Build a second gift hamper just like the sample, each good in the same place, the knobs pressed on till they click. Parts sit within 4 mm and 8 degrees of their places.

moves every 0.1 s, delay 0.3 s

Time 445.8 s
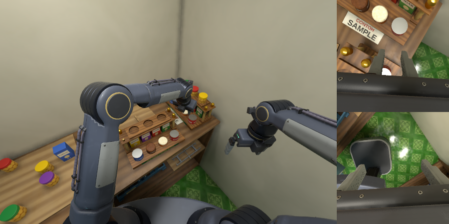C546 R574628319500600500600500500110e584540247 L525639385519593532586500449031e465555312 E501546

B500499465
B500499482
hold
hold
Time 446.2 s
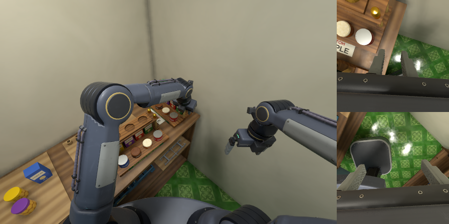C546 R574628319500600500600500500110e584540247 L525639385519593533586500449031e465555313 E501546

B500500500 E501500
E514500
E540500
E568500
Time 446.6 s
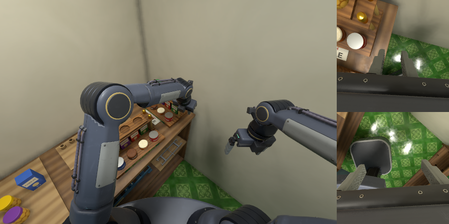C546 R574628319500600500600500500110e584540247 L525639385519593532586500449031e465555312 E501546

E582500
E574500
hold
hold
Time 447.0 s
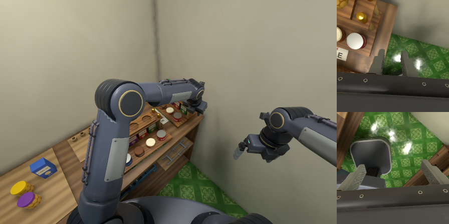C546 R584628309500600500599500487110e585540236 L544639381523593530579500439031e475555316 E508546

hold
hold
hold
hold
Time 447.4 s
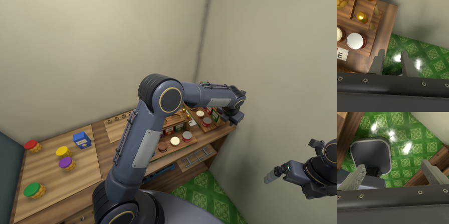C546 R600628286500600500593500463110e582540216 L579639366529593523562500421031e496555320 E522546

hold
L497491501500498500507
L494484504500497500500
L482485514500494500500
L469494524500492500500
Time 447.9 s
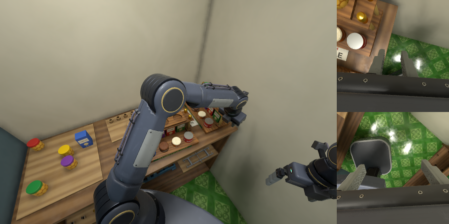C546 R600628286500600500593500462110e582540215 L580639365529593523561500421031e497555320 E523546

L460502532500491500500
L457508534500491500500
L457511534500491500500
L456511535500490500500
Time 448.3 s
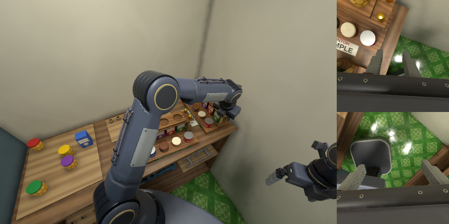C546 R600628286500600500593500462110e582540215 L572634373527593526568500427038e493553320 E523546

L456510535500490500500
L457510534500491500500
L457511535500491500500
L458511535501490500500
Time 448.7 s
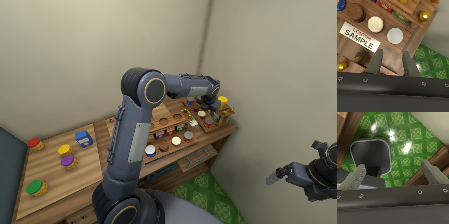C546 R600628286500600500593500462110e582540215 L554639387524593529578500437038e485553324 E523546

L458510533501490500500
L456510534500490500500
L456510535500490500500
L457511535500490500500
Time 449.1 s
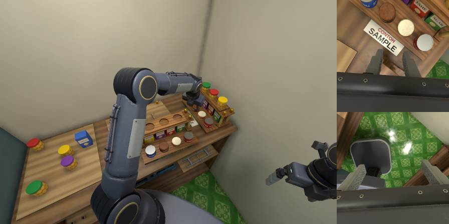C546 R600628285500600500593500462110e582540215 L537643402519593532585500448038e479555329 E523546

L458511534500491500500
L457511533500491500500
L457510533501491500500
L457510534501490500500
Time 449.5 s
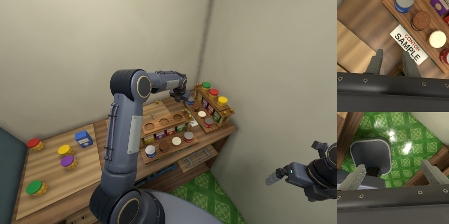C546 R600628285500600500593500462110e582540215 L519648416515593534592500461038e474559335 E523546

L459510533500490500500
L458510533500491500500
L457511534501491500500
L459514532501490500500
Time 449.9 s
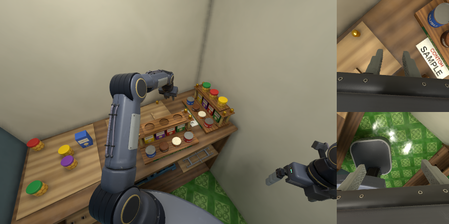C546 R600628285500600500593500462110e582540215 L501653430510593536596500474038e469566341 E523546

L466523527501490500500
L475530520500492500500
L485529512500494500500
L494521504501495500500
